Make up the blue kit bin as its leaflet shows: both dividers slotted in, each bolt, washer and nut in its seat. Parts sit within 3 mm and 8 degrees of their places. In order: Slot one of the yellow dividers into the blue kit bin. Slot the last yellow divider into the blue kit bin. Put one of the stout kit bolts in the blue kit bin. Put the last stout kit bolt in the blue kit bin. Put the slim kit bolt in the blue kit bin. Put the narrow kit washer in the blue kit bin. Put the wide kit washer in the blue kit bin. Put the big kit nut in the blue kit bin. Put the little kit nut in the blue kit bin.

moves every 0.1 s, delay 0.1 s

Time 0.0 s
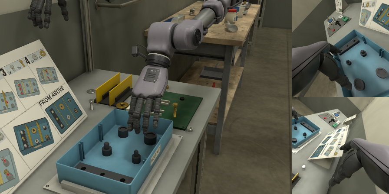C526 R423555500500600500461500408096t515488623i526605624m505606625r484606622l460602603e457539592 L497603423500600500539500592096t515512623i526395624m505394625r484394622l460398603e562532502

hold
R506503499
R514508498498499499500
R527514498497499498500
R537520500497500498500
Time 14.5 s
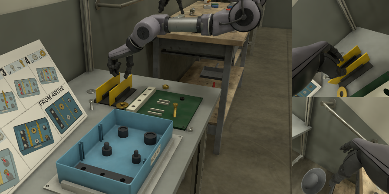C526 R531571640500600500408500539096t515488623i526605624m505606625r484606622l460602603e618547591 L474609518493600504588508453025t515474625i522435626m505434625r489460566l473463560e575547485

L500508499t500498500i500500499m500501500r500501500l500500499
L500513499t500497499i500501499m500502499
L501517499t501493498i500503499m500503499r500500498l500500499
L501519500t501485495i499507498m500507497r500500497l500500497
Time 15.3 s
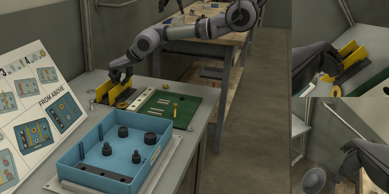C526 R531571640500600500408500539096t515488623i526605624m505606625r484606622l460602603e618547591 L474619517493600504588508453004t516460621i522441624m505441623r489460564l473463557e573547486

Lt500505501i500498501
hold
Lt500494500i500503500m500502500
Lt500493500i499506499m500505500
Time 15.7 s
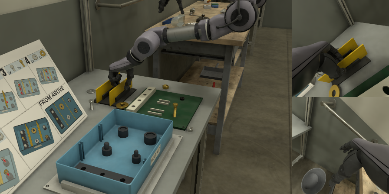C526 R531571640500600500408500539096t515488623i526605624m505606625r484606622l460602603e618547591 L475621517493600504588508453022t515472625i522435626m505436625r489460566l473462560e573547486

Li499507500
Lt500494500i499506500m500505500
Lt500495500i500505500m500505500
Lt500495500i499507500m500505500
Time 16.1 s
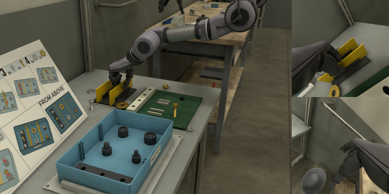C526 R531571640500600500408500539096t515488623i526605624m505606625r484606622l460602603e618547591 L475621517493600504588508453009t515465625i521442626m505441625r489460566l473462560e573547486

Lt500495500i499506500m500505500
Lt500499500i500502499m500505500
Lt501490497i499507497m500503498
L500501500500500499500t503475489i499514494m500509494r500500497l500500498
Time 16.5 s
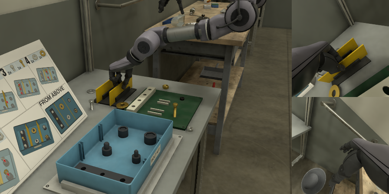C526 R531571640500600500408500539096t515488623i526605624m505606625r484606622l460602603e618547591 L474621517493600504588508453001t515462625i521446627m505446626r489460566l473462560e573547487

Lt505463480i498521491m500514490
Lt505462478i498522489m500516490r500500497l500500497
Li498523489r500500497
Lr500500497l500500498
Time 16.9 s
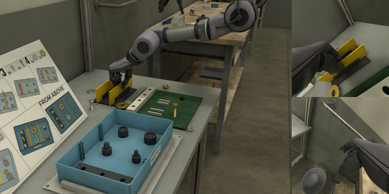C526 R531571640500600500408500539096t515488623i526605624m505606625r484606622l460602603e618547591 L475621517494600504588508453000t515459624i521446626m505447624r489460563l473462558e572547487

Lt506464480l500500498
Lr500500497l500500498
hold
L500497500r500499497l500499498
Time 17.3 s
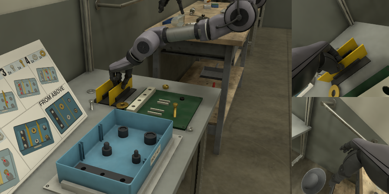C526 R531571640500600500408500539096t515488623i526605624m505606625r484606622l460602603e618547591 L475621517494600504588508453000t515459624i521446626m505447624r489460559l473462555e572547486

L500487499
L500475498500498500500
L501462495500492500500m500516491r500499499l500499498
L501456487500485500500
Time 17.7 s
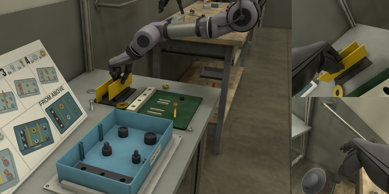C526 R531571640500600500408500539096t515488623i526605624m505606625r484606622l460602603e618547591 L475614517493600504589508455000t515459624i521446626m505447624r488459557l473462553e574547486

L501463466500479500500
L500476446500476500500r500499499l500499499
L501488435500475500500
L501495433500475500500
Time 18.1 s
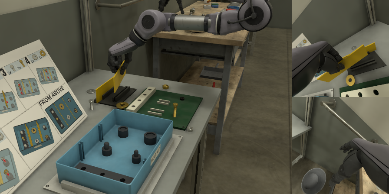C526 R531571640500600500408500539096t515488623i526605624m505606625r484606622l460602603e618547591 L475600501492600502598508483000t515459624i521446626m505447625r488458556l472460551e580545477

L501498431499474500500
L500500431499474500500
L500501431499474500500
L501501431499474500500
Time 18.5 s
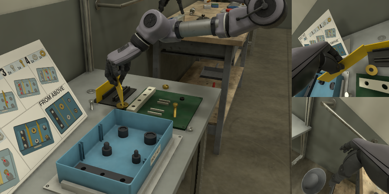C526 R531571640500600500408500539096t515488623i526605624m505606625r484606622l460602603e618547591 L475599473492600500598507520000t515459624i521446626m505447625r488457556l472460551e580538456

L501500431499474500500
L501500433499474500500
L501501432499474500500
L501501432499475500500
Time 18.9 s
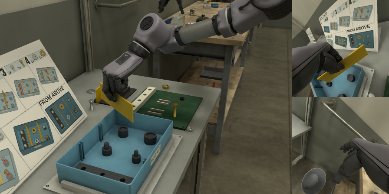C526 R531571640500600500408500539096t515488623i526605624m505606625r484606622l460602603e618547591 L476599445493600497584507554000t515459624i521446626m505447625r488457556l472460551e575527437

L501501432499475500500
L500501434499475500500
L501501442499478499500
L501503452499482499500
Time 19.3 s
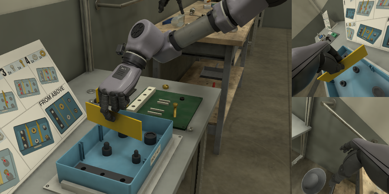C526 R531571640500600500408500539096t515488623i526605624m505606625r484606622l460602603e618547591 L476600418495600495560507580000t515459624i521446626m505447625r488457556l472460551e567517427

L501506468499488500500
L500508483500494500500
L500506493
hold
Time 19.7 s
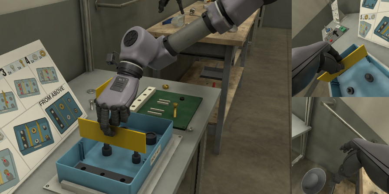C526 R531571640500600500408500539096t515488623i526605624m505606625r484606622l460602603e618547591 L476602406496600494548507588000t515459624i521446626m505447625r488457556l472460551e563516426

L500500500499500500500t507464479i498524488
hold
hold
L500502500500499501500
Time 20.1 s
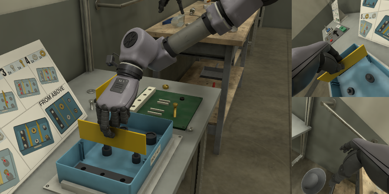C526 R531571640500600500408500539096t515488623i526605624m505606625r484606622l460602603e618547591 L476602406496600493547508588000t515459624i521446626m505447625r488457556l472460551e563517426

L500504500500498501500
L501505500499498501500
L500504500499498501500
L500505500
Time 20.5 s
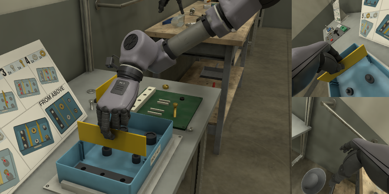C526 R531571640500600500408500539096t515488623i526605624m505606625r484606622l460602603e618547591 L477604405495600492545509589000t515459624i521446626m505447625r488457556l472460551e563518428

L500506500
L500511500
L500516501
L500520501
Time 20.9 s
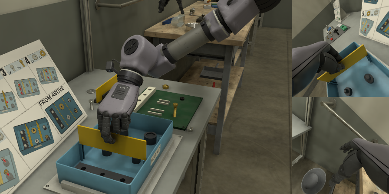C526 R531571640500600500408500539096t515488623i526605624m505606625r484606622l460602603e618547591 L476608405495600492545509589000t515459624i521446626m505447625r488457556l472460551e563521431

L501521500
L500521499
L500519500
L500515501
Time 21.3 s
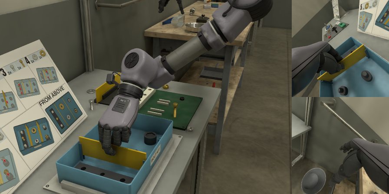C526 R531571640500600500408500539096t515488623i526605624m505606625r484606622l460602603e618547591 L476616405495600493545509589000t515459624i521446626m505447625r488457556l472460551e561528438

L500510500
L500505500
hold
hold
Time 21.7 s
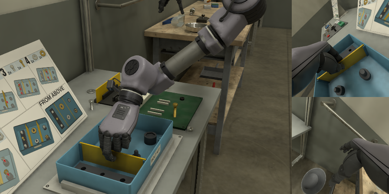C526 R531571640500600500408500539096t515488623i526605624m505606625r484606622l460602603e618547591 L476620406495600492545509589000t515459624i521446626m505447625r488457556l472460551e559531441

Lt505472487i498519492m500512494
Lt502490497i499507498m500504498
Lt500501500i500499500m500499500
hold
Lm500499500
Lt500500499i500499500m500499500
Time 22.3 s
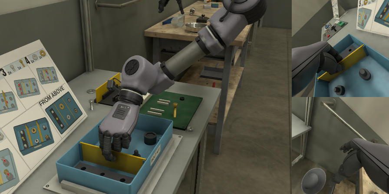C526 R531571640500600500408500539096t515488623i526605624m505606625r484606622l460602603e618547591 L477620406495600492545509589002t515461624i521444626m505445625r488457556l472460551e559531441

Lt500502500i500497500m500497500
Lt500507500i501492499m500493500r500501503l500501502
Lt500508500r500502506l501502505
Lt500505500i500496499m500496500r500503507l501502506
Lr500502506l500501505
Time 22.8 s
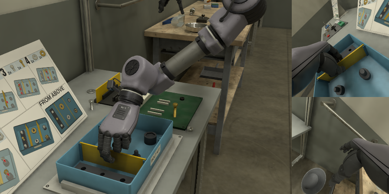C526 R531571640500600500408500539096t515488623i526605624m505606625r484606622l460602603e618547591 L477620406495600492544509589013t515466624i522438626m505439625r488458558l473461553e559531441

Li500502500m500501500r500500505l500500504
hold
hold
L500493500r500500501
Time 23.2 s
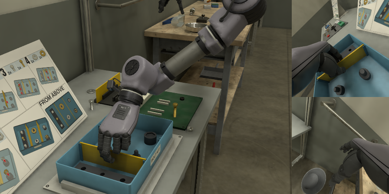C526 R531571640500600500408500539096t515488623i526605624m505606625r484606622l460602603e618547591 L477620406495600492544509589015t515468624i522438625m505439625r489460566l473462559e559531442

L500485500500501500500t500502500i500498500m500498500
L499476502500505500500i500497500m500497500
L499471509500510500500t500502500
L497474528500516500500
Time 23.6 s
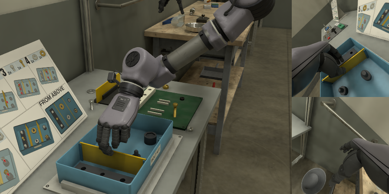C526 R531571640500600500408500539096t515488623i526605624m505606625r484606622l460602603e618547591 L476613407494600493549509587018t515470624i522437625m505437625r489460566l473462559e562527437

L495483548500520500500
L493491561500523500500
L492496564501524499500
L491499563501524499500
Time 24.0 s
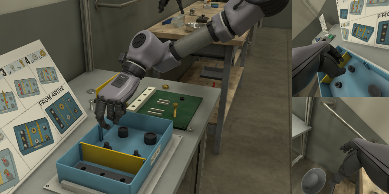C526 R531571640500600500408500539096t515488623i526605624m505606625r484606622l460602603e618547591 L474606427492600494572510569020t515470624i522436625m505436625r489460566l473462559e568524433

L491500564500524500500
L492500565500525500500
L492500563501524500500
L492500563501524500500
